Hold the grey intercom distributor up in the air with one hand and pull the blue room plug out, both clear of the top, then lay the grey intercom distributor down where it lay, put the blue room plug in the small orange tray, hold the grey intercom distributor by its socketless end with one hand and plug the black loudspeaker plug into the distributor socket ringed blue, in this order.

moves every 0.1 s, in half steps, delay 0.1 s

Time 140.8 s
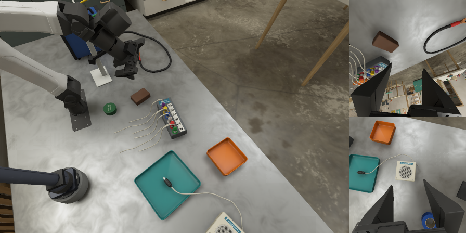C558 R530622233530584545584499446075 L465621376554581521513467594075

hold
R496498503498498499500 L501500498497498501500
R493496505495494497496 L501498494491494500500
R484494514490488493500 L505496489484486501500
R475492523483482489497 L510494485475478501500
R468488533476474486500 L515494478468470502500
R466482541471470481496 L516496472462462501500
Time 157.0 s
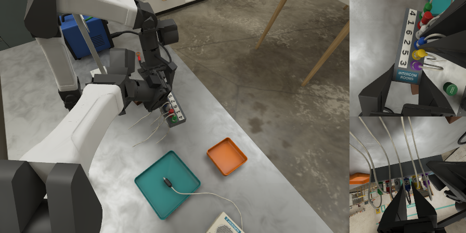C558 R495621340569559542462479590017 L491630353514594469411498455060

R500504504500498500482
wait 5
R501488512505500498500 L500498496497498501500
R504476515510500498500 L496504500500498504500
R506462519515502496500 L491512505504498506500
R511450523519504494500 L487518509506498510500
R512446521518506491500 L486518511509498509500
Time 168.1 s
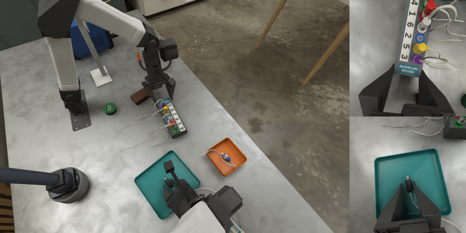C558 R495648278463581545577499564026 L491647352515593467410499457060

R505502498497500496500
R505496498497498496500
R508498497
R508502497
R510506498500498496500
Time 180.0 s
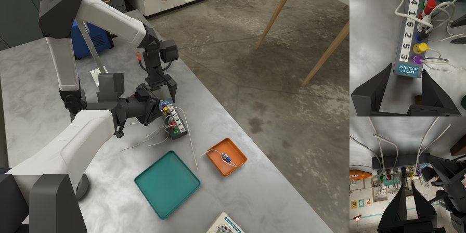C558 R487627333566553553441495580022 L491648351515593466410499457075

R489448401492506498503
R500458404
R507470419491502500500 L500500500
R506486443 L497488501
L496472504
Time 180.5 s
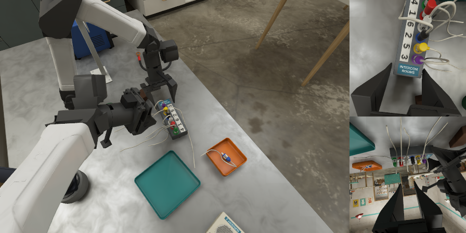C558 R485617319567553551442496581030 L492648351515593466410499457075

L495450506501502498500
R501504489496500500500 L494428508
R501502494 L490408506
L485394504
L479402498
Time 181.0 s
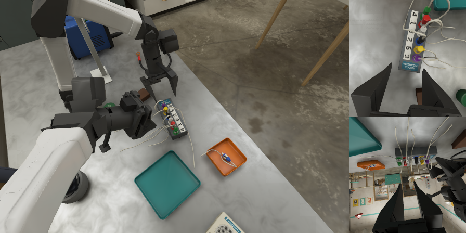C558 R485617316567554550442497581030 L493637353519593467410503457075

L475422497
L474452494
hold
hold
hold
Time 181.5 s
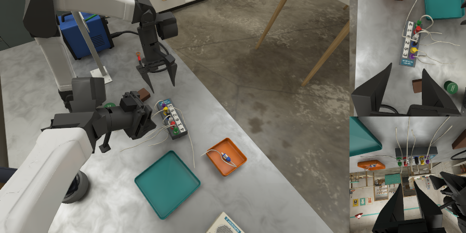C558 R485617316567555550442498581030 L492625354517593466409501458075

L492496498
hold
hold
hold
hold
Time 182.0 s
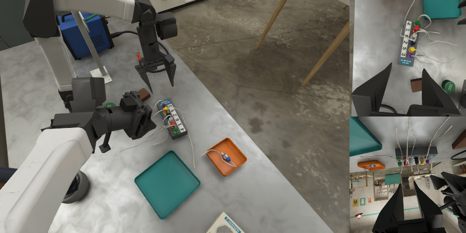C558 R485617316567555550442498581030 L491625353515593466409500458075

hold
hold
hold
hold
hold
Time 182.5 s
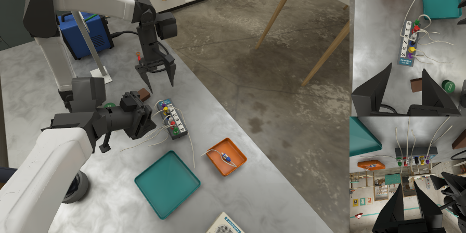C558 R485617316567555550442498581030 L491625353515593466409500458075

done
